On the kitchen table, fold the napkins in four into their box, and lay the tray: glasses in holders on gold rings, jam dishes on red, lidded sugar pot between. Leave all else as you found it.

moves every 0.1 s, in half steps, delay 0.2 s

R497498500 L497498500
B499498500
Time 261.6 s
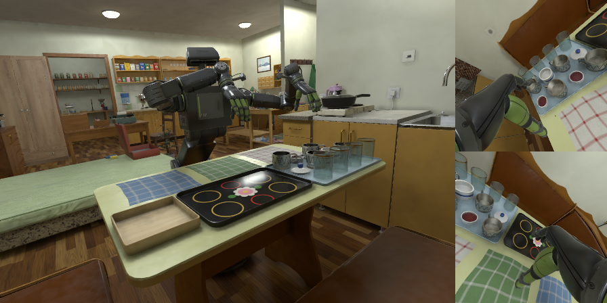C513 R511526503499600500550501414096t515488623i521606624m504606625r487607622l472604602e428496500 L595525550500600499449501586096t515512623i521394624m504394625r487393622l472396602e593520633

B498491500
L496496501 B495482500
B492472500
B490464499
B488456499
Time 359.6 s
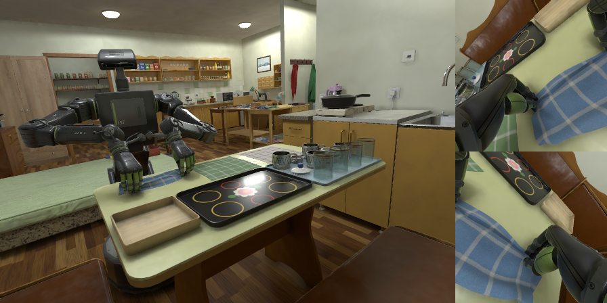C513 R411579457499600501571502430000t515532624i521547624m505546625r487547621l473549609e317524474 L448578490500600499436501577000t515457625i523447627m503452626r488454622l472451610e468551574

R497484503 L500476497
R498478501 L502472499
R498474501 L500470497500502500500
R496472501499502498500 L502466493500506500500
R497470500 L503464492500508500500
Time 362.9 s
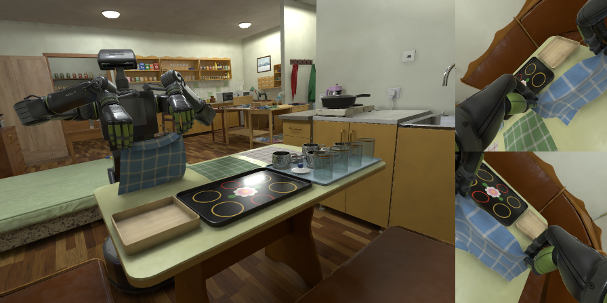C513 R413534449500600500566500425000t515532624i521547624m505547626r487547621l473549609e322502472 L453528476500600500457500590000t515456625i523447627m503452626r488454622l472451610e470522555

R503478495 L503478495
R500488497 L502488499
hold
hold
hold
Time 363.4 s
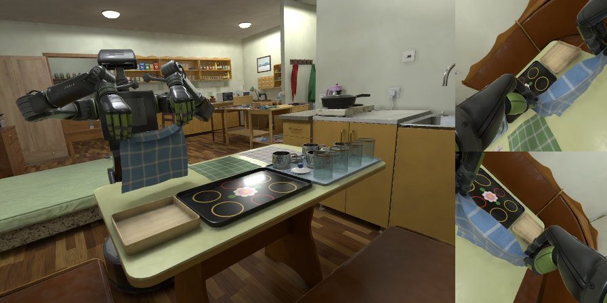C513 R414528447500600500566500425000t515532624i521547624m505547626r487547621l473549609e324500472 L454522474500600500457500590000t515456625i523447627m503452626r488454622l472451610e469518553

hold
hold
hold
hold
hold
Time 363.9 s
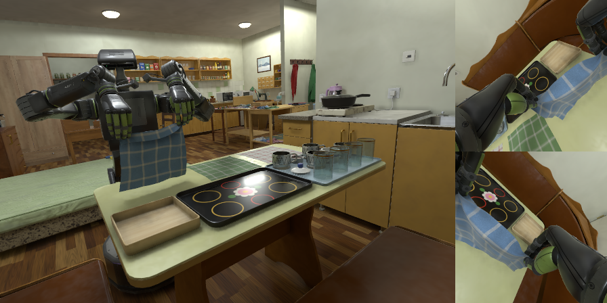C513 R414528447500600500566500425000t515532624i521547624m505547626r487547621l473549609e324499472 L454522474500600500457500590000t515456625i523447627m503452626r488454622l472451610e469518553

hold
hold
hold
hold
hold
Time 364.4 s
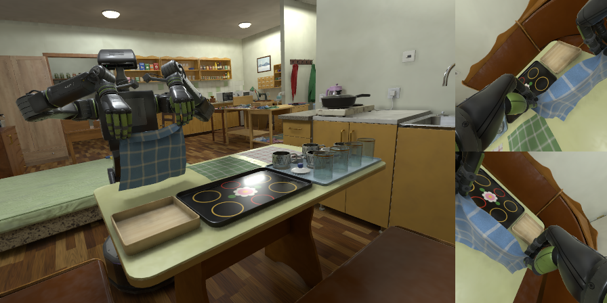C513 R414528447500600500566500425000t515532624i521547624m505547626r487547621l473549609e324499472 L454522474500600500457500590000t515456625i523447627m503452626r488454622l472451610e469519553

hold
hold
hold
hold
hold
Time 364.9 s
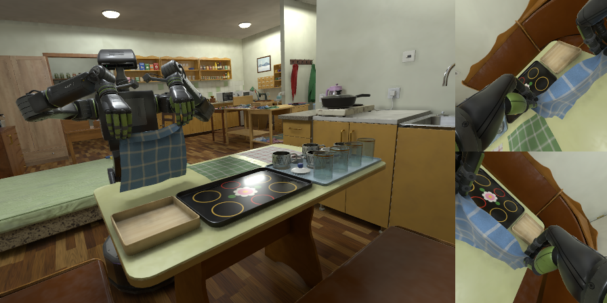C513 R414528447500600500566500425000t515532624i521547624m505547626r487547621l473549609e324499472 L454522474500600500457500590000t515456625i523447627m503452626r488454622l472451610e469519553

hold
hold
R502498499 L502496499
R505498496 L506498495
R509502489 L509500489
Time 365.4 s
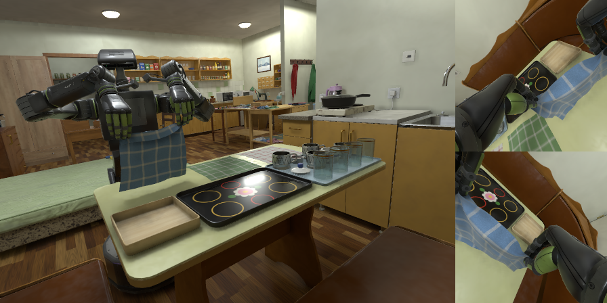C513 R414528447500600500566500425000t515532624i521547624m505547626r487547621l473549609e324499472 L454522474500600500457500590000t515456625i523447627m503452626r488454622l472451610e469519553

R512504484 L512500484
R516506478e518496503 L514500477
R519506476 L519500473
R520504474 L520500472
R520506474 L522502473
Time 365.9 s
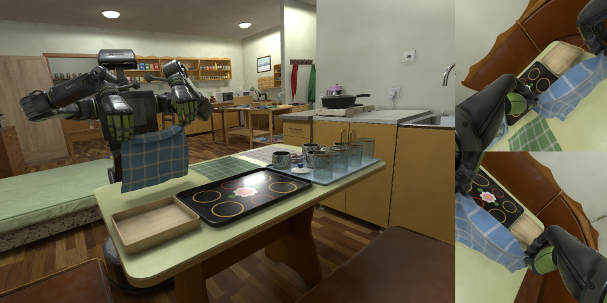C513 R417529443500600500566500425000t515532624i521547624m505547626r487547621l473549609e328499473 L458522469500600500457500590000t515456625i523447627m503452626r488454622l472451610e467517551

R519506476 L519502476
R517506480 L516500478
R512504487 L511500485
R505502493 L505502493
R498504504 L498504504
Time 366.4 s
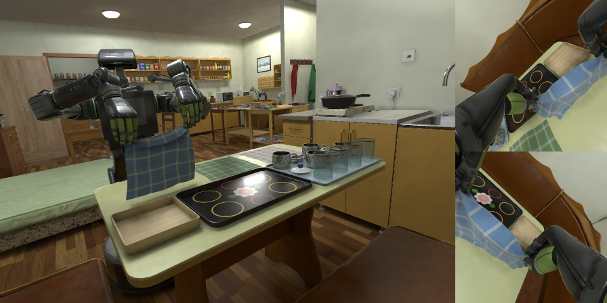C513 R423531436500600500566500425000t515532624i521547624m505547626r487547621l473549609e335500474 L463523462500600500457500590000t515456625i523447627m503452626r488454622l472451610e465514549

R491506514 L491504514
R484508522 L486506523
R483508529 L483508529
R481510530 L482510531502500499500
R481512530 L480510531
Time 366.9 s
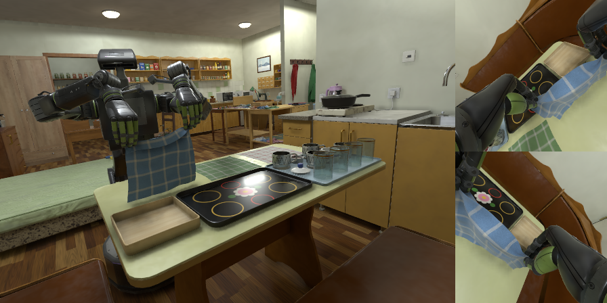C513 R421533438500600500566500425000t515532624i521547624m505547626r487547621l473549609e331502473 L462525465500600500457500590000t515456625i523447627m503452626r488454622l472451610e467518551

R481512530 L481512530
R481512530 L481512530e512514516
R481514530e479504497 L481514530
R481516530 L482516531
R481518530 L480518531
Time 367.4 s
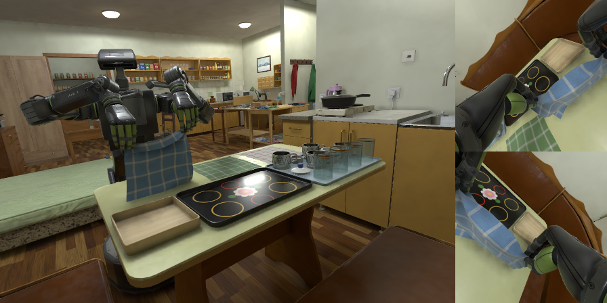C513 R417537445500600500566500425000t515532624i521547624m505547626r487547621l473549609e326504472 L457528472501600500457500590000t515456625i523447627m503452626r488454622l472451610e469521554

R481520530 L481520530
R483520529 L483522529
R481520527 L483520529
R483522529 L483520529
R483524529 L481524527
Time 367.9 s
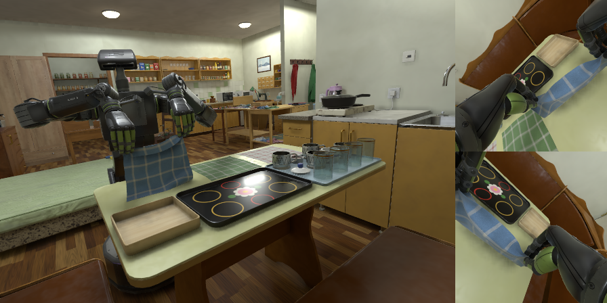C513 R412543454500600500566500425000t515532624i521547624m505547626r487547621l473549609e318507472 L452535480500600500457500590000t515456625i523447627m503452626r488454622l472451610e472528560

R483526526 L481526527
R484526524 L483526526
R483526526 L484526527
R484526527 L484526527
R484526524e489510502 L483526526
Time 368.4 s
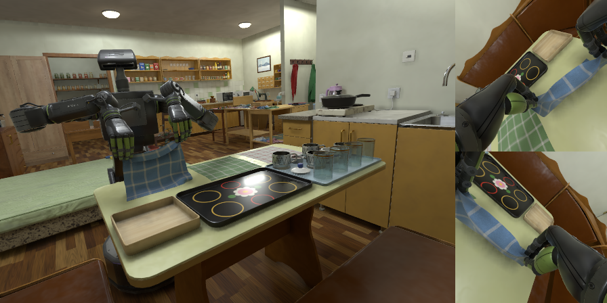C513 R407549460500600500566500425000t515532624i521547624m505547626r487547621l473549609e315510472 L448541486500600500457500590000t515456625i523447627m503452626r488454622l472451610e472533563

R484528524e489510502 L484526524
R484526524e489512502 L486526523
R484526524e489516502 L484528524
R484524522e491512502 L486524523
R486526520 L486526523
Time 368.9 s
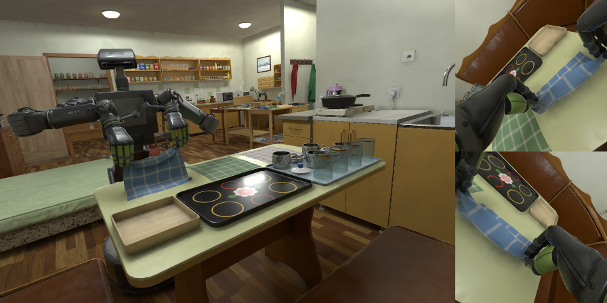C513 R403557466500600500566500425000t515532624i521547624m505547626r487547621l473549609e311514472 L443549493500600500457500590000t515456625i523447627m503452626r488454622l472451610e473538568

R487526522 L486526520
R487524522 L486524520
R487522519 L487522519
R489518515 L490518516
R492514512 L492512512
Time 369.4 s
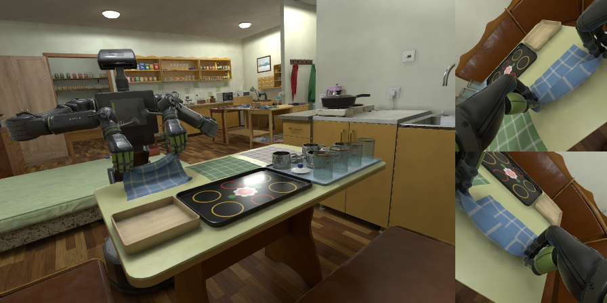C513 R399565472500600500566500425000t515532624i521547624m505547626r487547621l473549609e307518473 L439557499500600500457500590000t515456625i523447627m503452626r488454622l472451610e473544574

R495508510 L494506508
L497502505
hold
hold
hold
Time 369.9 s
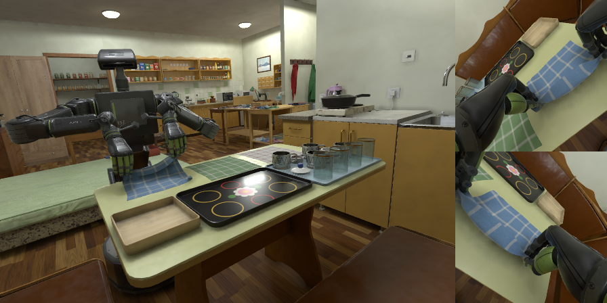C513 R398568475500600500566500425000t515532624i521547624m505547626r487547621l473549609e307519473 L438559501500600500457500590000t515456625i523447627m503452626r488454622l472451610e472545575

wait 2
R502498499 L502498499
R503498495 L503498495
R505498490 L505498490
R509498486 L508498488500498500500
R513498481497500500500 L511500482
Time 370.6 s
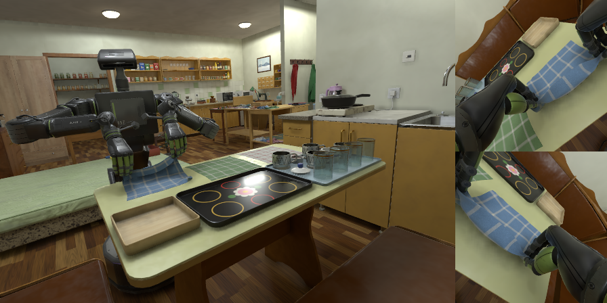C513 R398568473500600501566500425000t515532624i521547624m505547626r487547621l473549609e307519473 L439560500500600500457500590000t515456625i523447627m503452626r488454622l472451610e472545575

R513498478 L513500478498498501500
R513500478 L514504480
R511502479 L514506480499498498500
R511504482 L513510481499498498500
R510504484 L511512479
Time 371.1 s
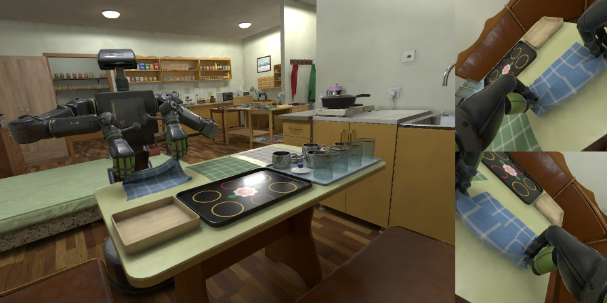C513 R402568467500600499566500425000t515532624i521547624m505547626r487547621l473549609e310520473 L442561494500600500455500590000t515456625i523447627m503452626r488454622l472451610e472545573

R510506484e510498499 L513514481
R510506484e507498499 L513514481500498500500
R509506486e510500499 L514516482
R508506488 L512516484e500498497
R508508488 L509518486
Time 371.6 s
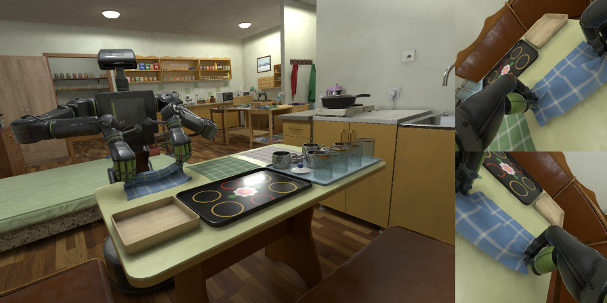C513 R405570463500600499566500425000t515532624i521547624m505547626r487547621l473549609e312520473 L446564489500600500454500589000t515456625i523447627m503452626r488454622l472451610e471545572

R508508488 L509518486
R506510489 L508520488500498500500
R505510490 L506520489
R505512490 L506520489
R506512492 L506520489497498500500
